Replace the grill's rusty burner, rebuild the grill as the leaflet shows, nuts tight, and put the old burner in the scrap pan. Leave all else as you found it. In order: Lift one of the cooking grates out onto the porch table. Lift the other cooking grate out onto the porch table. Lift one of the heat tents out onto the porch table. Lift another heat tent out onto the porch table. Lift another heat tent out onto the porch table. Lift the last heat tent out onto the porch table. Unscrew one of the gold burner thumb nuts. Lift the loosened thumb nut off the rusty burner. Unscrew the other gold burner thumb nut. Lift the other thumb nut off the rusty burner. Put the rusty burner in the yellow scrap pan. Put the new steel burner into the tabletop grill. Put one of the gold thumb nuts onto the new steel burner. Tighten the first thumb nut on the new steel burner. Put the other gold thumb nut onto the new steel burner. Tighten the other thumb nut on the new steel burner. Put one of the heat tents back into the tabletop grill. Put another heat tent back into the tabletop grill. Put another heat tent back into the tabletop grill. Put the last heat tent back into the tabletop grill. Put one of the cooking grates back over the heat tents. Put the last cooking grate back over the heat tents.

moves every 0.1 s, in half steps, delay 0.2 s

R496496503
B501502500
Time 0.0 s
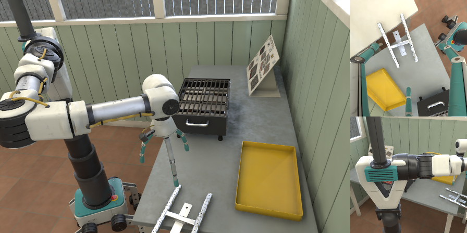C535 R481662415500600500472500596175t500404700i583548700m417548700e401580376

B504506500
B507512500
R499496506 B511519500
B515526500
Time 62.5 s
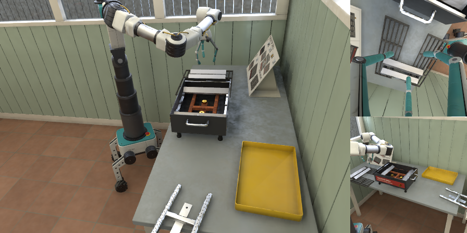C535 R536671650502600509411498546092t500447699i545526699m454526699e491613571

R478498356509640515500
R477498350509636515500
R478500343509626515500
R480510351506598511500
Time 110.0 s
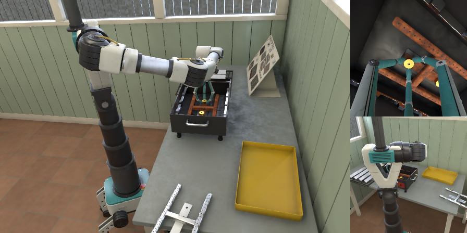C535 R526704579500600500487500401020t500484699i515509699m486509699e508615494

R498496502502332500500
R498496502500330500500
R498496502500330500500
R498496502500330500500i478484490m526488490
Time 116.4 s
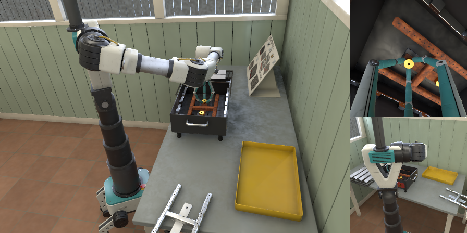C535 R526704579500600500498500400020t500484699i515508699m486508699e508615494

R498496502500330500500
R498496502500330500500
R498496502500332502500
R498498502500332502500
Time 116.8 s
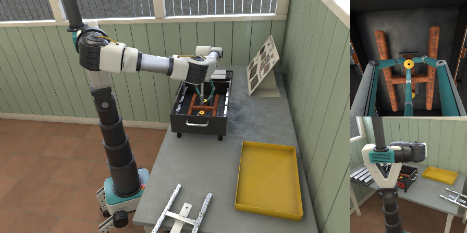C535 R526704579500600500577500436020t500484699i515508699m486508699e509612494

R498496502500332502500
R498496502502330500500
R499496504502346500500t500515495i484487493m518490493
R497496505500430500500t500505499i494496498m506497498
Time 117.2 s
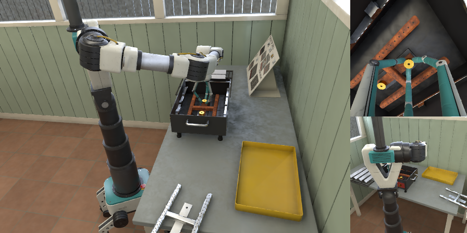C535 R526704579500600500598500520020t500484699i515508699m485508699e510610495

R497498505500528500500t500499500i500501500m500501500
R496498503500608500500i501501500m499501500
R496498503500648500500t500499499i502501500m499501500
R496498501500664500500t500499499i502501500m499501500
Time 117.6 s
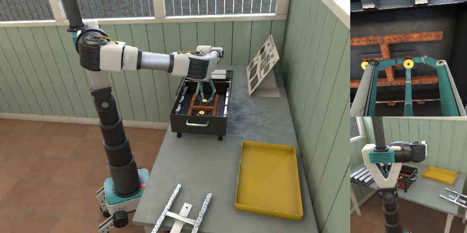C535 R526703579500600500575500566023t500482700i515509699m484509700e510609495

R498498500500668500500t500497500i503502500m497501500
R498498500500668500500t500498500
R498498500500668500500
R496498501500668500500t500499500m499501499
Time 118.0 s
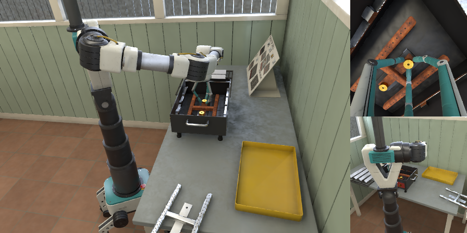C535 R526703580500600500600500491029t500479699i518510699m482511700e510611494

R496500501498670500500m500501500e491524497
R498498500498670500500t500499501i501500500
R498498502500670500500
R498498500498668498500t500499500
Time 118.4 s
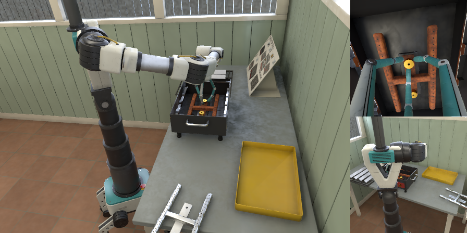C535 R526703580500600500555500417032t500478699i519511699m480511699e509613494

R498498500500668498500
R498498500498668498500i500501500
R496498501500670500500
R498498502500670500500
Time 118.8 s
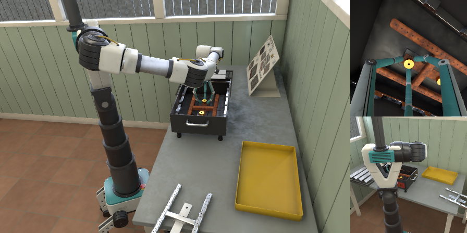C535 R526703580500600500469500405033t500477699i520511699m480512700e508616494

R496498503500670500500
R496498501498668500500
R498498502498668500500
R498498502498668500500
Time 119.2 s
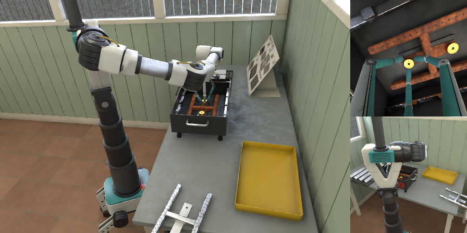C535 R526704580500600500406500465034t500476699i520512699m480512700e507620493

R498498500500670498500
R498496500500670498500
R496498501500670498500
R498498500500670500500
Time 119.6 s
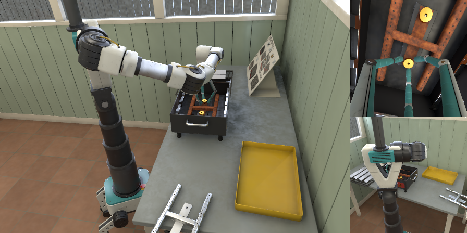C535 R526703580499600500414500551034t500476699i520512699m480512700e505623493

R498498502500660500500t500502500i499499500m503498500
R498498500500618500500t500508500i494496500m504497500
R498498500500570500500t500510500i492495500m505497500
Rt500499500i496498500m505497500
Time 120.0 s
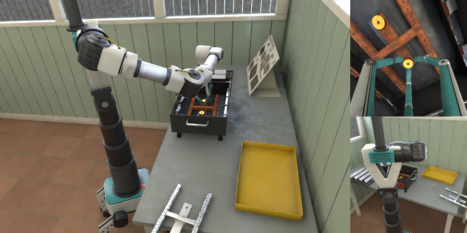C535 R526703580500600500486500599033t500477699i520512699m481511700e503627493

Rt500501500i499499500m502499500
Rt500509497i490494496m510494496
Rt500517495i482490493m518489493
Rm517490493
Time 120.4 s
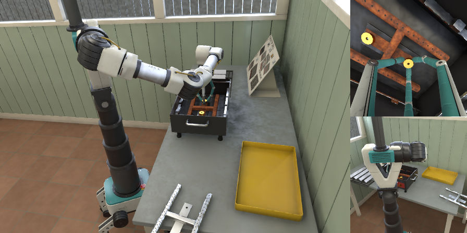C535 R526703580500600500516500599025t500480700i516509700m484509700e502629493

hold
hold
R496496503500450500500
R496496503500400500500t500516495i481489492m518489492
R496496503500358500500t500515495i483489493m518490493
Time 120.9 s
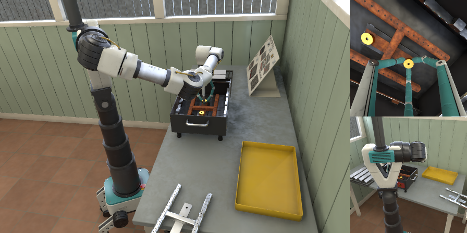C535 R527704579500600500516500599021t500483699i515508699m485509699e502629493

R496496503500340500500t500514496i485489494m518492494
R496496503500334500500
R498496502500332500500t500515495i484488493m519492493
R498496502500332500500
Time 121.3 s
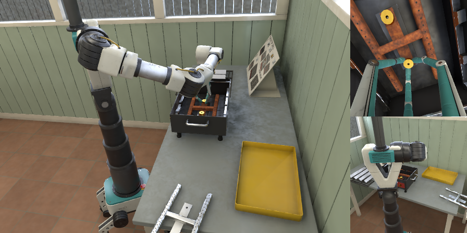C535 R526703579500600500458500591021t500482699i514509699m485507699e504626493

R498496502500332500500t500517495i481487492m521490492
R498496502500332500500t500519493i478486490m523488490
R496496503500330500500i477485489m524488489
R496496501500330500500
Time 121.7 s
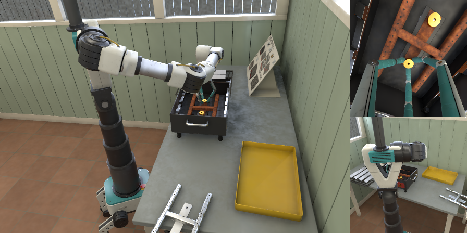C535 R526703579500600500401500513021t500483699i515509699m486508699e506621494

R496494501502330500500m524488490
R498494500502330500500
R498494500500332500500
R498494502500332500500
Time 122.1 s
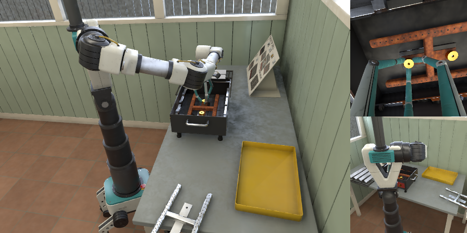C535 R526703579500600500428500431020t500483699i515509699m486508699e507618494

R498494502500332500500
R498494502500330500500
R498494502502330500500
R498496500500330500500
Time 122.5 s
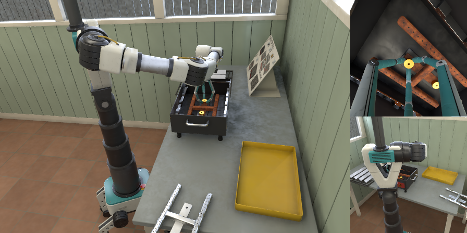C535 R526703580500600500509500400020t500484698i515509699m486509699e508614494

R498498500500330500500
R498498502500332500500
R498498502500332500500t500517494i476483489
R498496502500332500500
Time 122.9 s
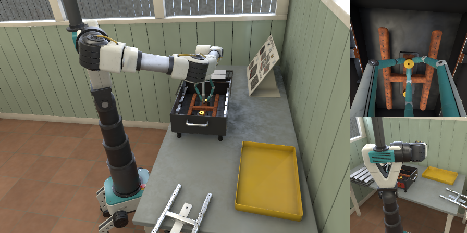C535 R526703579500600500584500445020t500484698i515509699m486509699e509611494

R498496502500330502500
R498496502500330502500
R496496503500338500500
R496498503500380500500
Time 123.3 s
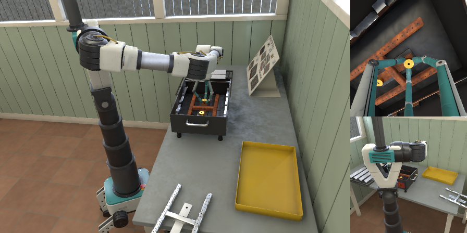C535 R526703579500600500595500531021t500483698i515508699m486509699e510609494

hold
R496498503500470500500
hold
hold
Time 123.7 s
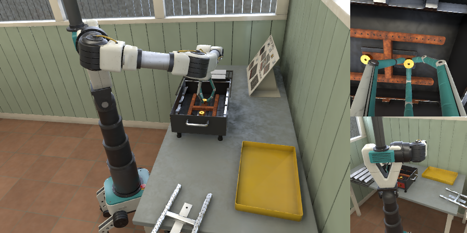C535 R526703579500600500560500580021t500483698i515508699m486508699e510608495

hold
R496488503500508500500
R496476503500522500500
R497468509500558500500
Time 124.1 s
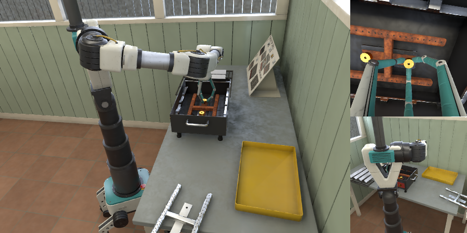C535 R526703579500600500557500582021t500483698i515508699m486508699e510608495

R501466516500596500500
R503474526500624500500i476485489m523487490
R506482533500638500500
R507490537500644500500
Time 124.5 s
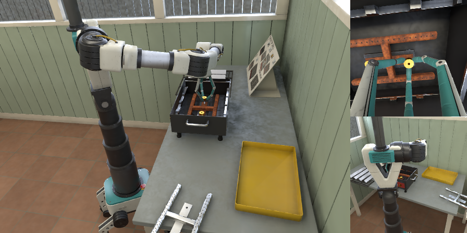C535 R527699581500600500580500560021t500483698i515508699m486509699e511606495

R507494539500646500500
R505498542500646500500e489522541
R508500543500640498500e487522543
R506514544500612498500e486522547
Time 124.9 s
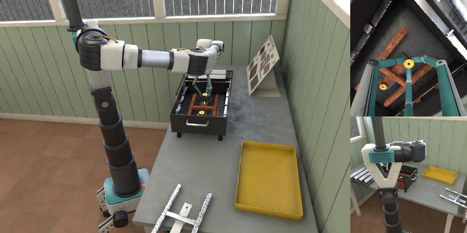C535 R528697586500600500599500489021t500483698i515508699m486509699e510607500

R508530543500576498500
R504546534500542498500
R502554520
R499550508t501517495i475486489m523486490
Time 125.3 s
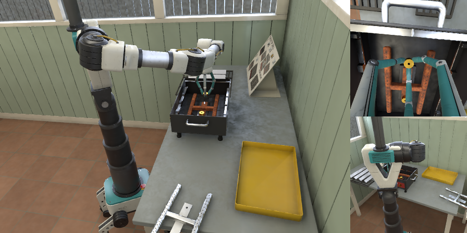C535 R529700593500600500577500436021t500483698i515508699m486509699e508610507

R498540502
hold
hold
hold
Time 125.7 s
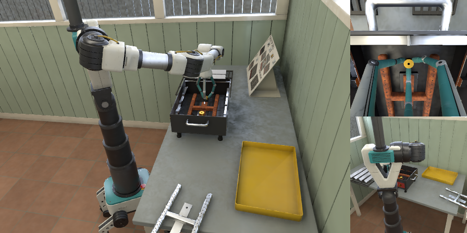C535 R530708595500600500574500432021t500483699i515509699m486508699e506614511

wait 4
R498500500
Rt501517495i475484489m524488490
hold
hold
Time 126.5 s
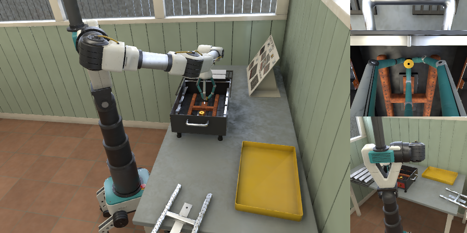C535 R530708595501600500574500432021t500483699i515509699m486508699e505615511

Rt501513496i481488492m518490493
Rt500504499i493496498m506497498
Rt500499500i500501500m499500500
Rt500499500i501501500m499501500
Rt500499500i501501500m499501500
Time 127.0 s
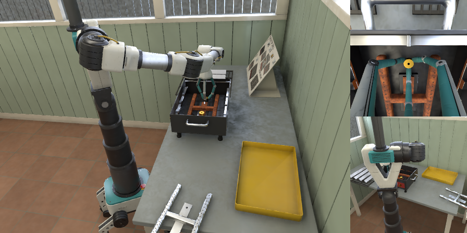C535 R530709595501600500574500432023t500482699i516509699m485509699e505615511

Rt500498500i502501500m498501500
Rt500494500i505503500m494503500
hold
R496498501t500497500
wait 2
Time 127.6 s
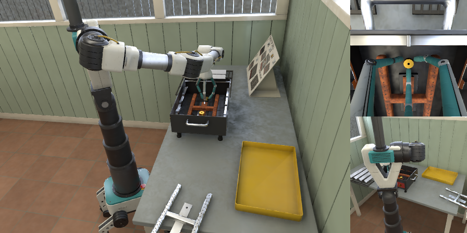C535 R530709595501600500574500432036t500475699i521512699m479512700e505615511

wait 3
R498496500
R498486500
R498470500500502500500
R498444500500512500500
R497422496500530500500i499500500m501499500
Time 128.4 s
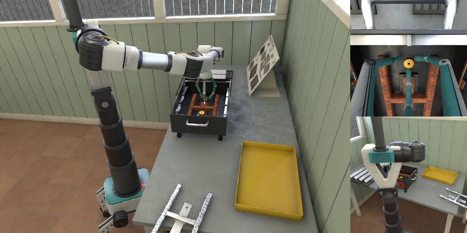C535 R530708594501600500574500432037t500475699i522512699m478513700e505615511

R496416487500570500500t500505499i493496498m507496498
R492422475500608500500t500500501i499500500m501500500
R487444462500638502500t500499501
R488462453500652502500
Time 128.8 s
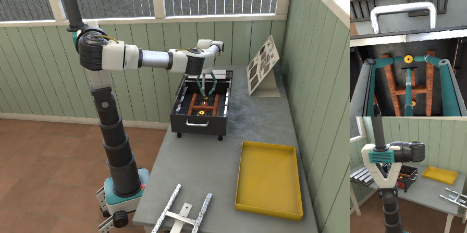C535 R530699594501600500564500423033t500476699i520511699m480511699e507610508

R484482446498656502500
R484490446498658500500i501500500
R484496444498660500500
R484498444498660500500
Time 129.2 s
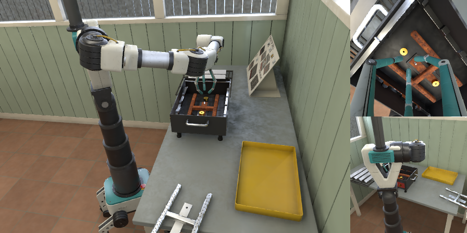C535 R528692587500600501494501400035t500475700i520512699m479512700e510608500

R484498444500660500500
R484498442500660500500
R486498442498660500500
R486496442498660500500
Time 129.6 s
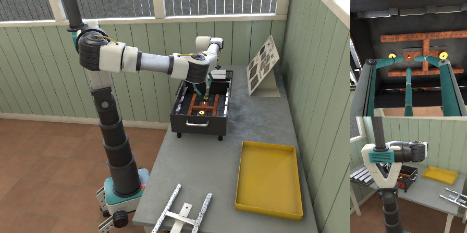C535 R526692579500600500421500438036t500475700i521512699m479512700e510611491

R484498444498660500500
R484498444500660500500
R484498444500660500500
R484498442500658500500
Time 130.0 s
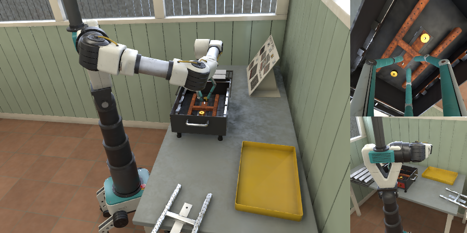C535 R524692569500600500402500518036t500475700i521512699m479512700e509614482

R482498434498654500500
R481502428500644502500
R484508434500608500500
R486516446500570500500
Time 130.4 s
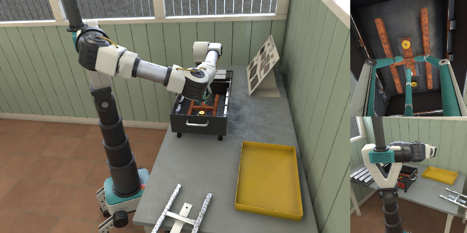C535 R522692560500600500448500586036t500475700i521512699m479512700e507618472

R490514467
hold
hold
hold
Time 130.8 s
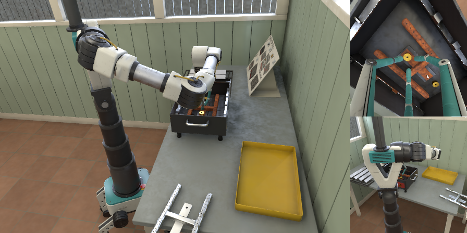C535 R520693551500600501494499600036t500475700i521512699m479512700e504621463

hold
R496516501
R496534503
R496546503
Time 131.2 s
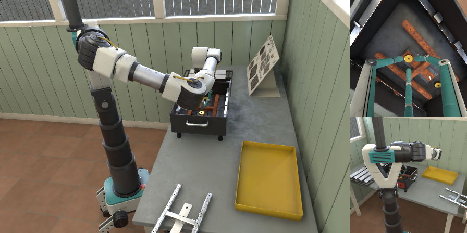C535 R520694550500600500496500600036t500475700i521512699m479512700e503621463

R498546502
R498540502500500500500
R498532500
R498522500
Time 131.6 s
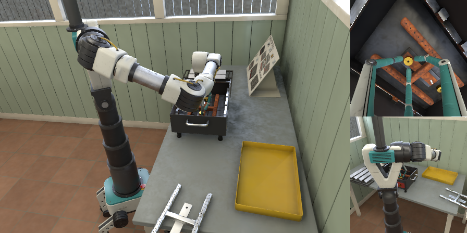C535 R520701550500600500496500600036t500475700i521512699m479512700e502624463

R498510500
hold
Rt500504499i498499500m502498500
Rt500506499i493496500m507495500
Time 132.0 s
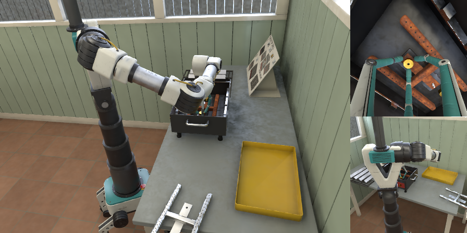C535 R520704550500600500496500600036t500475700i521512699m479512700e501625463

Rt500506500i491495500m509495500
Rt500504500i496498500m505498500
Rt500501500m503499499
Rt500510496i486492494m515491494
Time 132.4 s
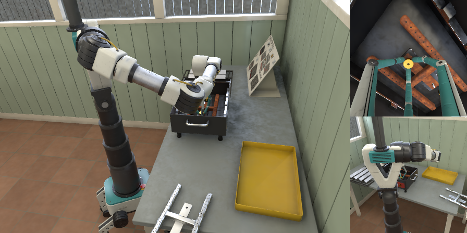C535 R520704550500600500496500600024t500481700i515509700m484509700e501625463

Rt500520492i474485488m527484487
Rt500526489i466480483m535479482
hold
Rt500517494i476485490m524483489
Rt500516495i478486490m523484490
hold
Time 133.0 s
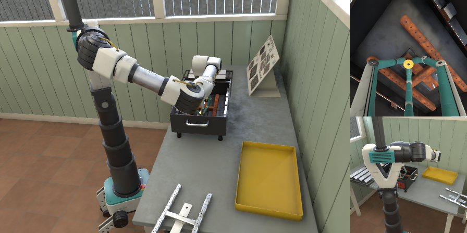C535 R520705550500600500495500600020t500483698i514509699m486509699e501626463

hold
R496496501500452500500t500515495i479487491m521485491
R496496501500404500500t500514495i481488492m520486491
R498496500500362500500t500514496i483488493m519487492
R498496500500344500500t500513496i485488493m520489492
R498496500500338500500
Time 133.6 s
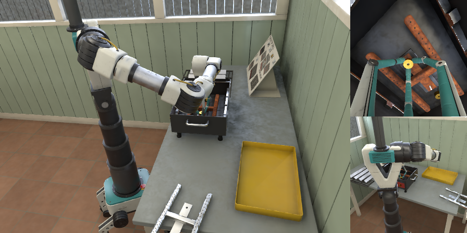C535 R520705550500600500478500597021t500483698i512509699m484508699e502625463

R498496500500336500500t500513496i486488494m519490493
R498496502500334500500t500515496i484486493m521489492
R498496502500334500500t500516494i481485491m523487490
R498496502500334500500t500518494i479484490m525486489
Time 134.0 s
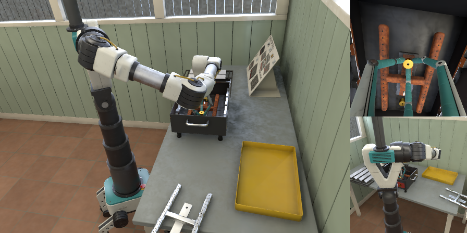C535 R520705550499600500413500549021t500482698i513509699m485508699e504621464

R498496502502336500500
R498496502502336500500
R498496502502336500500
R498496502500334500500
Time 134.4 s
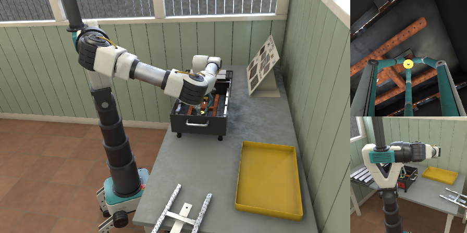C535 R520705550500600500407499464020t500483698i513509699m485508699e505617464

R498496502500334500500e511470502
R496496503500334500500
R496496503502334500500
R496496503502334500500
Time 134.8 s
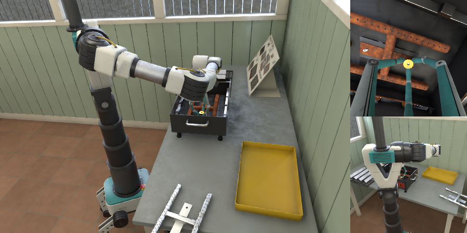C535 R520705550500600500468500405020t500483698i513509699m485508699e507613465

R496496503502334500500
R496496503500334500500
R496496503500336500500i480483490
R496496503500336500500
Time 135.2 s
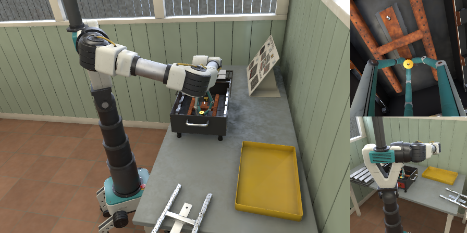C535 R520705550500600500553500415020t500483698i513509699m485508699e508609465

R496496503500336500500
R496496501500334500500
R496496501500334500500
R496496501500334500500
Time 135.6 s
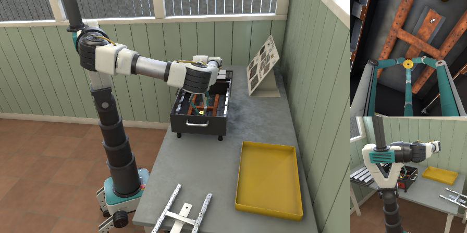C535 R520704550500600500599500486020t500483698i513508699m485508699e509607466

R496496501500350500500t500513496i485487493m518489493
R496496501498434500500t500504499i495496498m506496498e502488502
R496496501498530500500t500499500i501500500m499500500
R496498501498608500500t500499500i501500500m499501500
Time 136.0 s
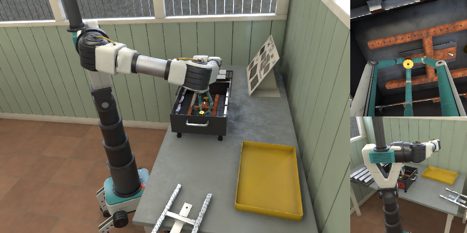C535 R520704550500600501575499566021t500482698i513509699m485508699e509605466

R498498500500648500500t500498500i501501500m499500500
R498498500500662500500t500498500i501502500m499500500
R498498500500666500500i502502500m498500500
R498498500500668500500t500500499
